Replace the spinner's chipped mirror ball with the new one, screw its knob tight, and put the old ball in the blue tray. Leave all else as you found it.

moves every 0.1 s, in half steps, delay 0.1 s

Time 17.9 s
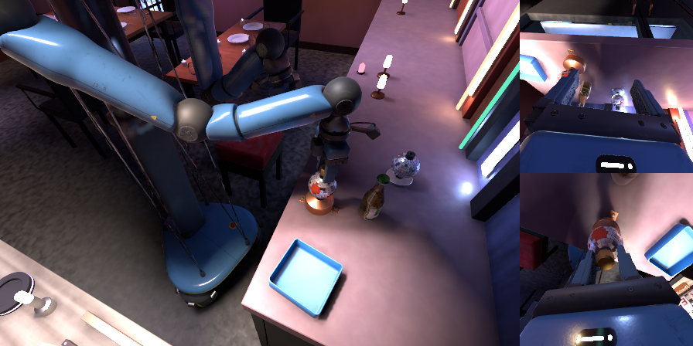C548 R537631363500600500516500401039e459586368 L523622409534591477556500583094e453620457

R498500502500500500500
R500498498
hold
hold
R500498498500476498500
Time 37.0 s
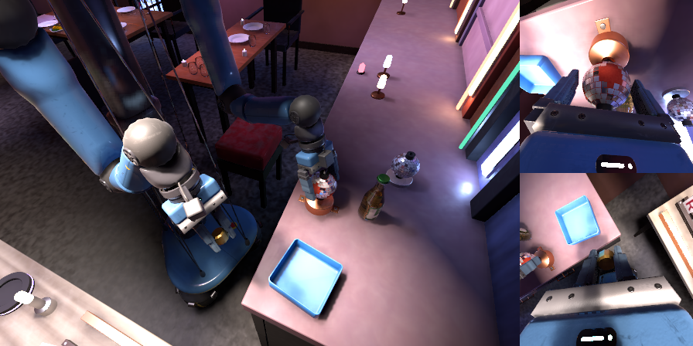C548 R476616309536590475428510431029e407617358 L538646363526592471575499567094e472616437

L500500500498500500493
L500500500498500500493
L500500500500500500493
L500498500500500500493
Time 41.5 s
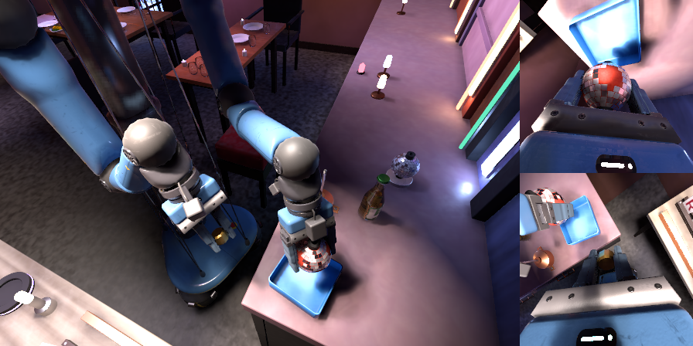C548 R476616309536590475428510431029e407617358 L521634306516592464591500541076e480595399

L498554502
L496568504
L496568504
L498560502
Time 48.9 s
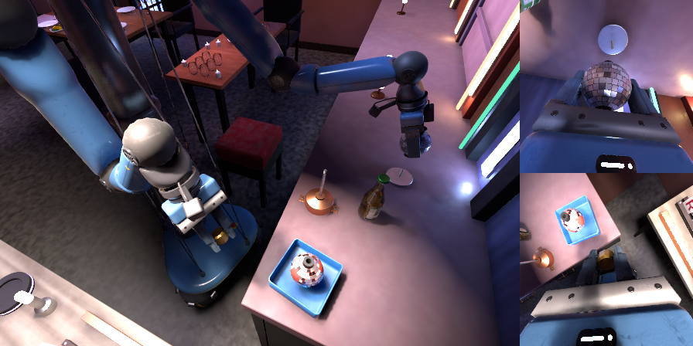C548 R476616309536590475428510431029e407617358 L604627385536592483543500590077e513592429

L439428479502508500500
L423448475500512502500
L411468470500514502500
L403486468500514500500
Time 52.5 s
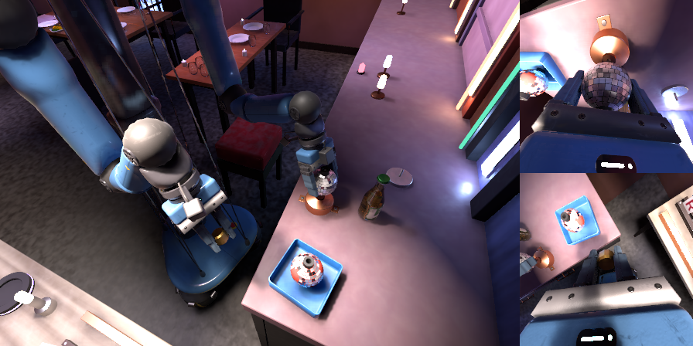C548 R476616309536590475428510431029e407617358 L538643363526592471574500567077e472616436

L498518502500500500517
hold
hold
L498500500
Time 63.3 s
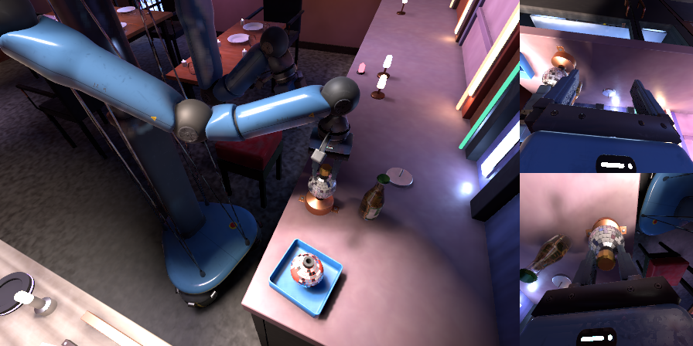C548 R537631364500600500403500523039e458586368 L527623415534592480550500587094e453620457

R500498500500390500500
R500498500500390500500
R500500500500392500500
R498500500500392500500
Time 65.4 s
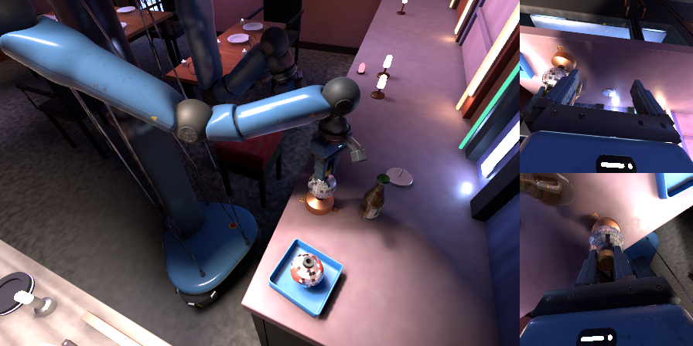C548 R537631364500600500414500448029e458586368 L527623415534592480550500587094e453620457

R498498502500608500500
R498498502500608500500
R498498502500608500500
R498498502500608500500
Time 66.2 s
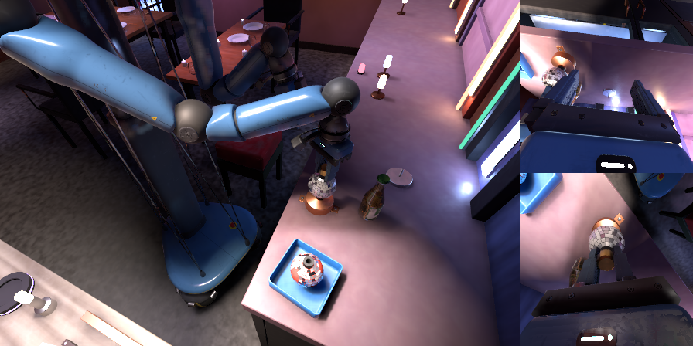C548 R537632364500600500467500594029e458586368 L527623415534592480550500587094e453620457

R498498502500608500500
R498498502500610500500
R498498502500610500500
R498498502500608500500
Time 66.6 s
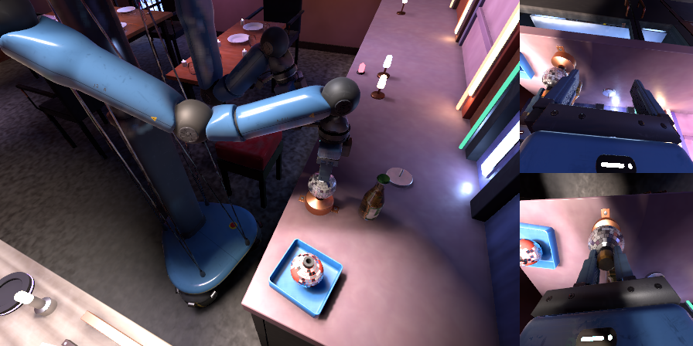C548 R537632364500600500539500592029e458586368 L527623415534592480550500587094e453620457

R498498502500608500500
R498498502500608500500
R498498502500608500500
R498498502500610500500
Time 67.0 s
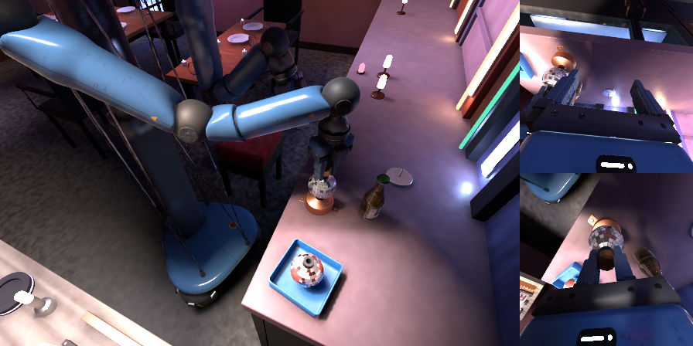C548 R537632364500600500594500533029e458586368 L527623415534592480550500587094e453620457

R498498502500610500500
R498498502500608500500
R498498502500608500500
R498498502500608500500
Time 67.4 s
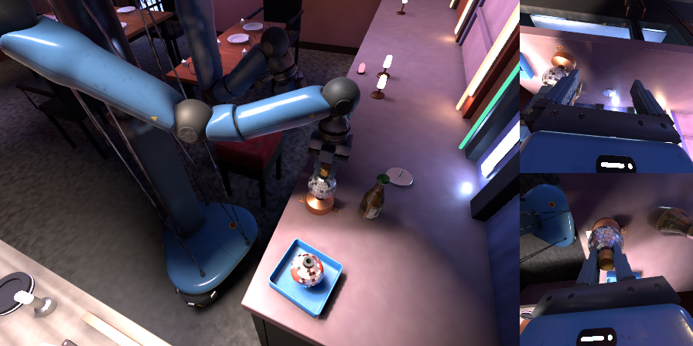C548 R537632364500600500582500443029e458586368 L527623415534592480550500587094e453620457

R500498502500608500500
R500498502500602500500
R500498502500564500500
hold
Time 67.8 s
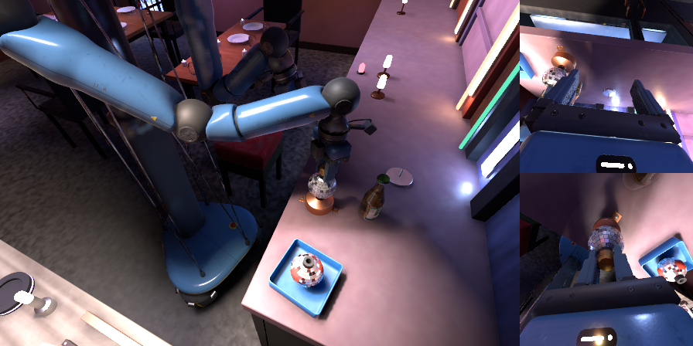C548 R537632364500600500521500402029e458586368 L527623415534592480550500587094e453620457

hold
R500498502500500500500
hold
R500498502500500500510
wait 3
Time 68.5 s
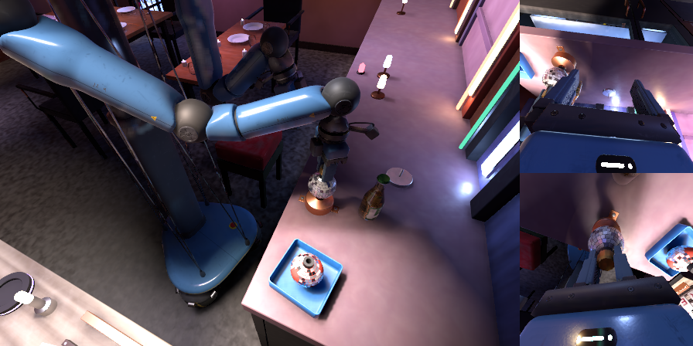C548 R537632364500600500517500401029e458586368 L527623415534592480550500587094e453620457

R498500500
hold
R498500498500492500500
R500500500500454500500
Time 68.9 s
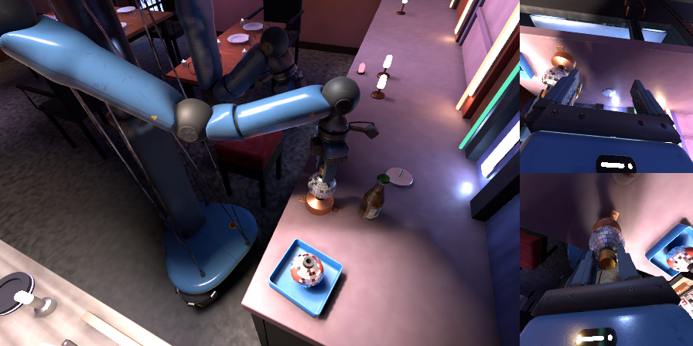C548 R537632364500600500517500401039e458586368 L527623415534592480550500587094e453620457

R500500500500414500500
R500498500500394500500
R500498500500392500500
R500500500500392500500
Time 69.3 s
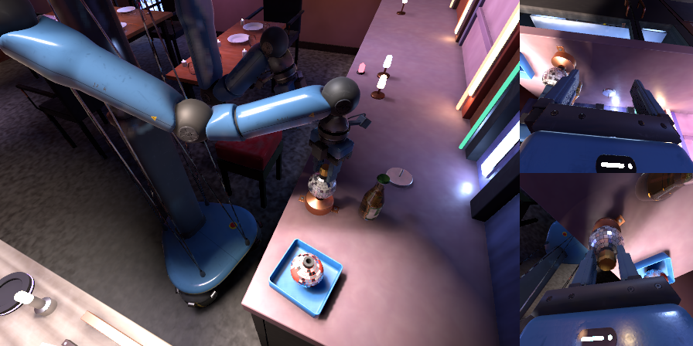C548 R537632364500600500574500433039e458586368 L527623415534592480550500587094e453620457

R500500500500390500500
R498500500500392500500
R498500500500392500500
R500500500500392500500
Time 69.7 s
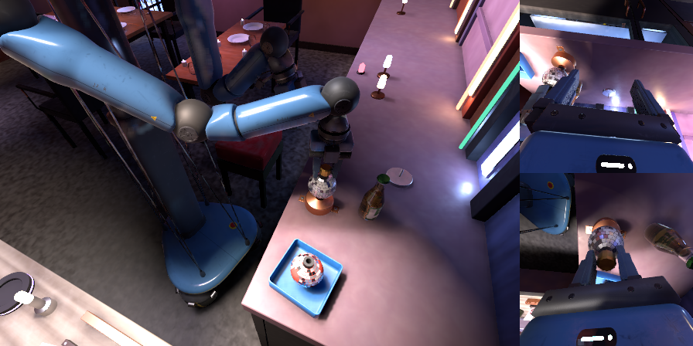C548 R537632364500600500600500509039e458587368 L527623415534592480550500587094e453620457

R500498500500390500500
R500498500500390502500
R500500500500392502500
R500500500500392500500
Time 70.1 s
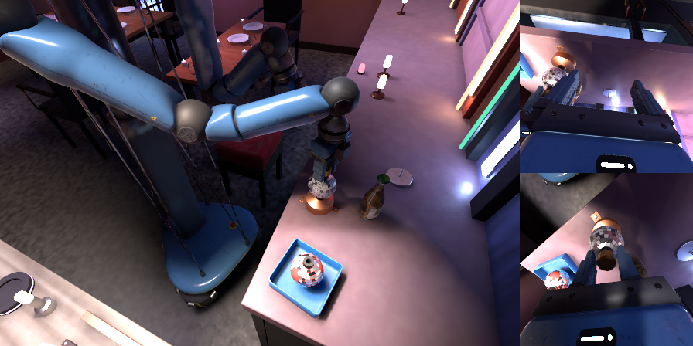C548 R537632364500600500560500580039e458586368 L527623415534592480550500587094e453620457

R500500500500392500500
R498498500500392500500
R498498500500390500500
R500500500500390500500
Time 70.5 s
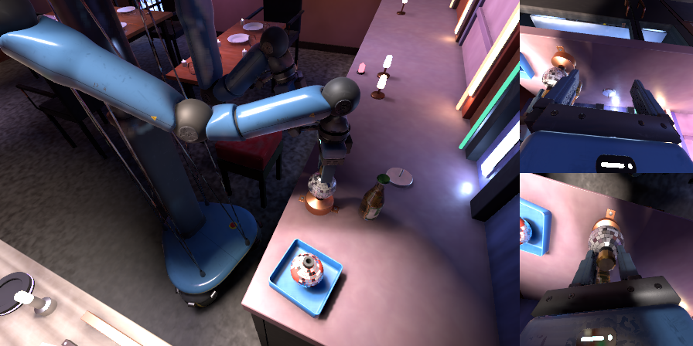C548 R537632364500600500491500600039e458586368 L527623415534592480550500587094e453620457

R500500500500392500500
R500500500500392500500
R500500500500392500500
R500498500500392500500
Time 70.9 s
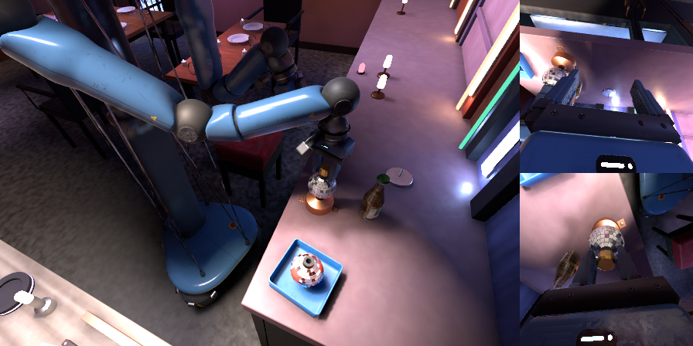C548 R537632364500600500414500551039e458586368 L527623415534592480550500587094e453620457

R500498500500392500500
R500500500500392500500
R500500500500390500500
R498498502500390500500
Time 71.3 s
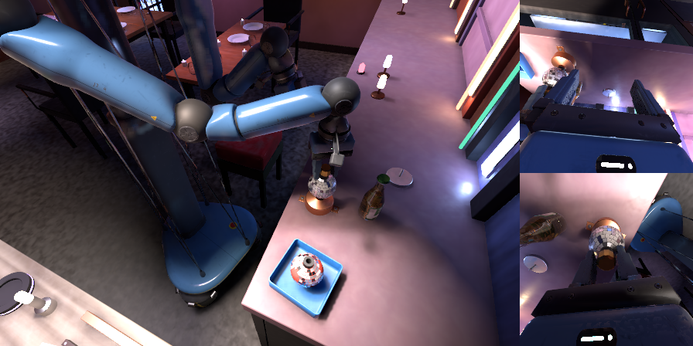C548 R537632364500600500404500471039e458586368 L527623415534592480550500587094e453620457

R498498502500392500500
R500500500500392500500
R500500500500398500500
R500500500500438500500
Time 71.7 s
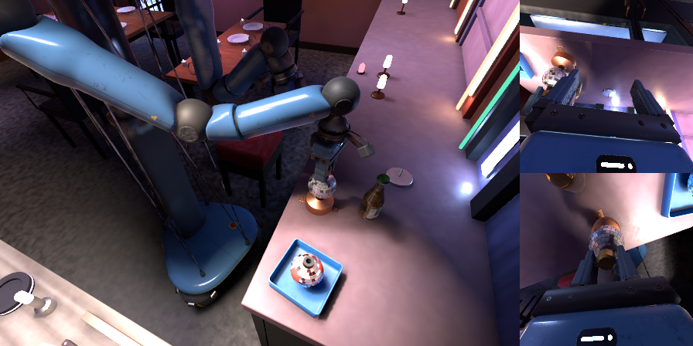C548 R537632364500600500448500414039e458586368 L527623415534592480550500587094e453620457

R500500500500480500500
hold
R500498500500500500461
hold
R498500500
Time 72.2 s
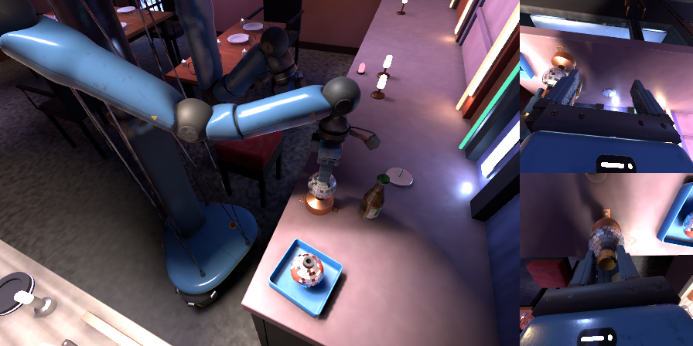C548 R537631364500600500474500403039e458586368 L527623415534592480550500587094e453620457

hold
hold
hold
R500500500500508498500
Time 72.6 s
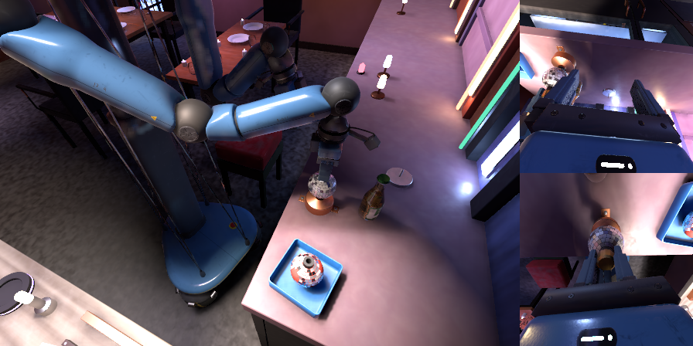C548 R537632364499600500474500404029e458586368 L527623415534592480550500587094e453620457

R500500500500546498500
R500500500500588500500
R500500500500604500500
R500500500500608500500
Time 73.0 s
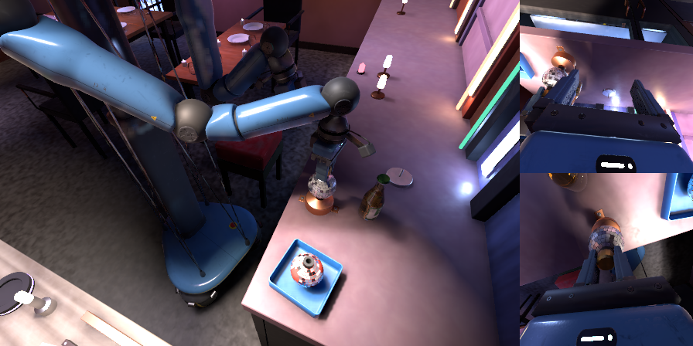C548 R537632364500600500434500425029e458586368 L527623415534592480550500587094e453620457

R500500500500610500500
R500500500500610500500
R500500500500608500500
R500500500500608500500
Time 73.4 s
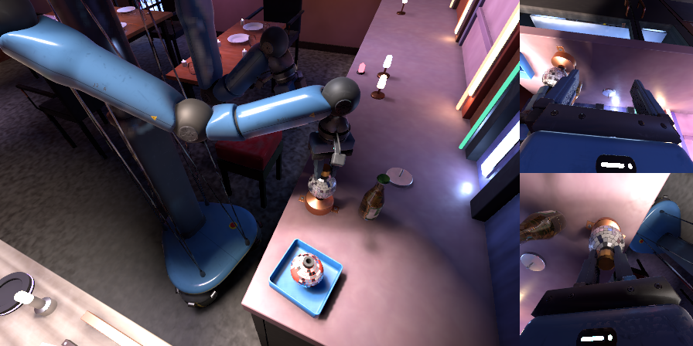C548 R537632364500600500400500508029e458586368 L527623415534592480550500587094e453620457

R498500500500610500500
R498500500500608500500
R498500500500608500500
R498500500500610500500
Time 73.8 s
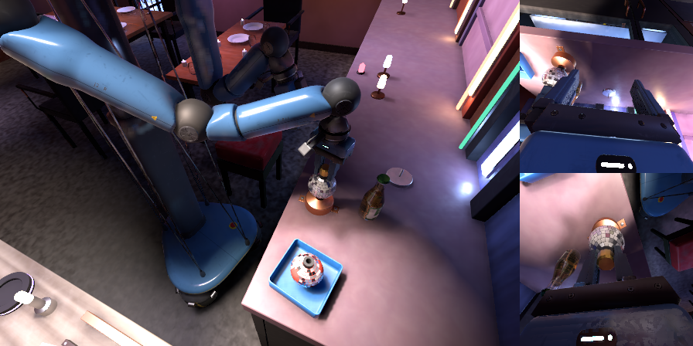C548 R537632364500600500431500573029e458586368 L527623415534592480550500587094e453620457

R498500500500608500500
R498500500500608500500
R498500500500610500500
R498500502500610500500
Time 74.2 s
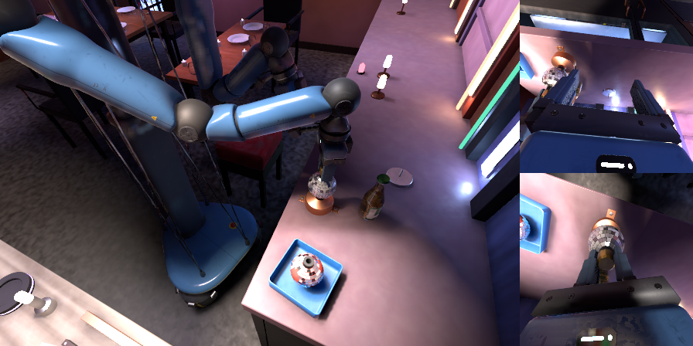C548 R537632364500600500519500598029e458586368 L527623415534592480550500587094e453620457

R498500502500608500500
R498500502500608500500
R498500502500608500500
R498500502500608500500
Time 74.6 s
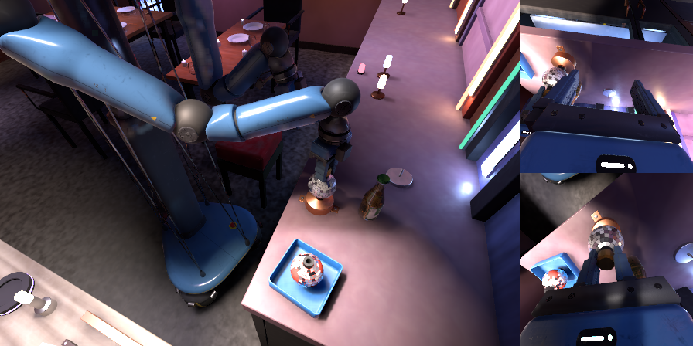C548 R537632364500600500579500561029e458586368 L527623415534592480550500587094e453620457

R498500502500610500500
R498500502500610500500
R498500502500608500500
R498500502500608500500
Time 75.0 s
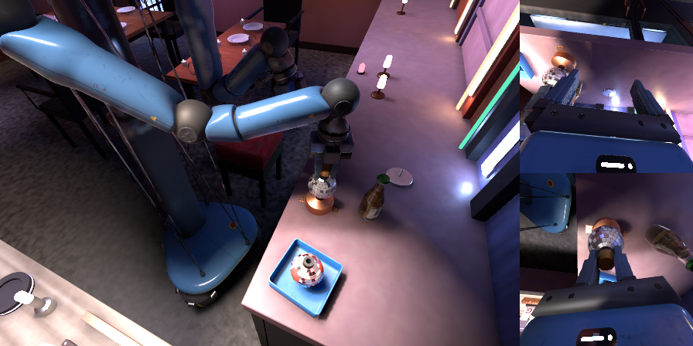C548 R537632364500600500598500481029e458586368 L527623415534592480550500587094e453620457

R500500502500608500500
R500500502500608500500
R500500502500608500500
R500500502500602500500
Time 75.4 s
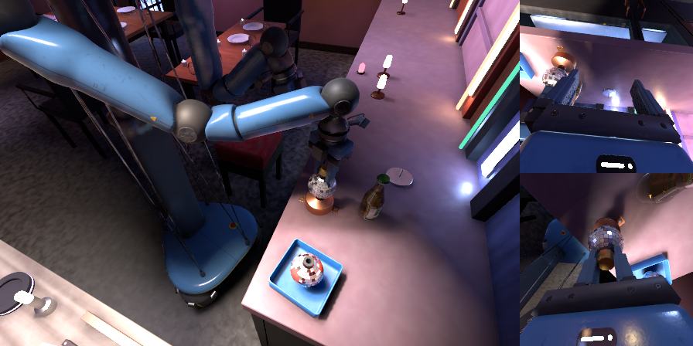C548 R537632364500600500543500410029e458586368 L527623415534592480550500587094e453620457

R500500502500564500500
hold
hold
hold
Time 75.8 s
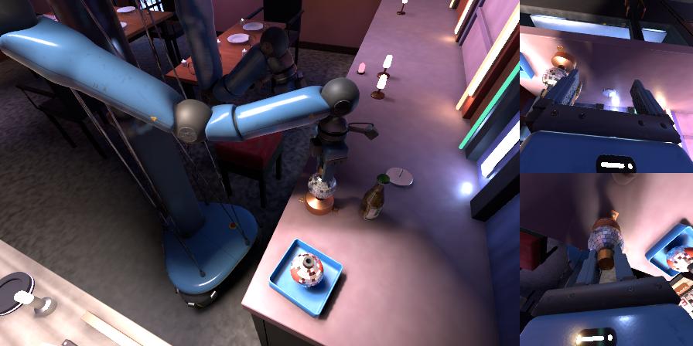C548 R537632364500600500517500401029e458586368 L527623415534592480550500587094e453620457

R500500502500500500510
hold
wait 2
R500498500
hold
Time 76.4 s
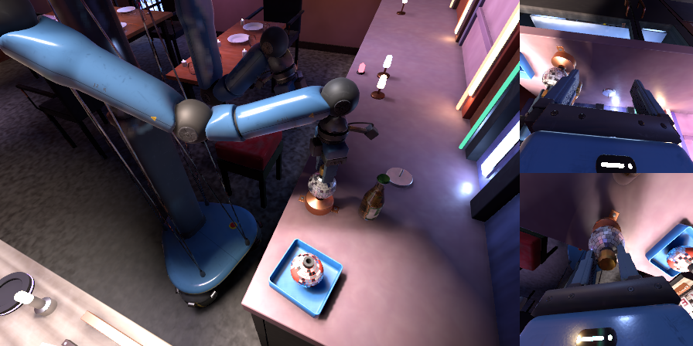C548 R537632364500600500517500401039e458586368 L527623415534592480550500587094e453620457

R500498498500476500500
R500500500500432500500
R500500500500404500500
R500500500500396500500
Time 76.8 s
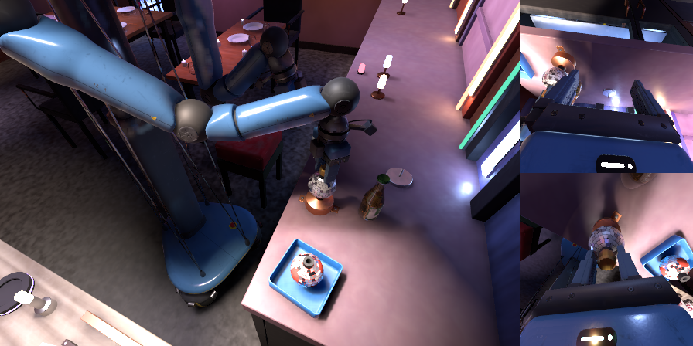C548 R537632364500600500540500408039e458586368 L527623415534592480550500587094e453620457

R500500500500394500500
R498500500500394500500
R498500500500394500500
R500498500500394500500
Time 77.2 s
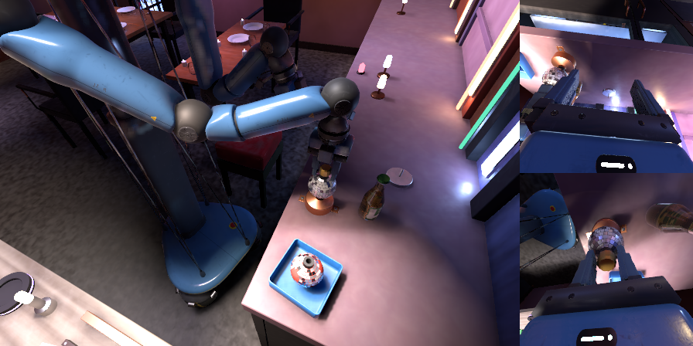C548 R537632364500600500597500475039e458587368 L527623415534592480550500587094e453620457

R500498500500396500500
R500500500500396500500
R500500500500394500500
R500498500500394500500
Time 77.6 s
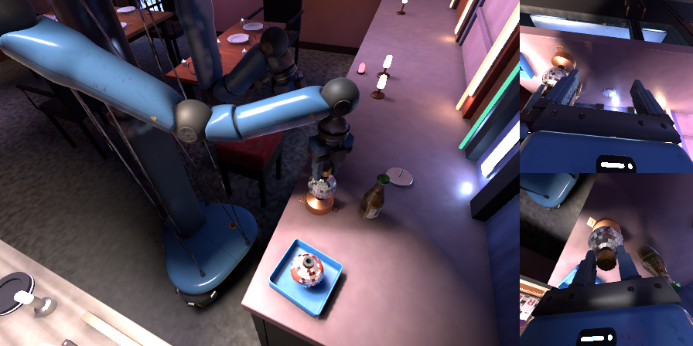C548 R537632364500600500590500544039e458587368 L527623415534592480550500587094e453620457

R498498500500418500500
R498500500500462500500
hold
hold
